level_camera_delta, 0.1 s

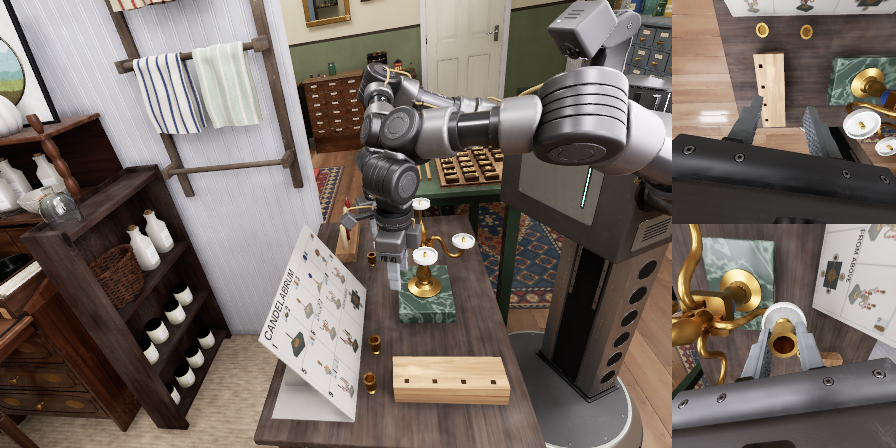R 44 547 823, 3 100 0, -99 3 -15, 28. L 54 471 563, 0 100 1, 37 -1 93, 49. Base. Camera 780, -8 51 85, 99 15 0

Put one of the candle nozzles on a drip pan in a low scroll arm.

R501499500502564500490 L500500500 B500500500
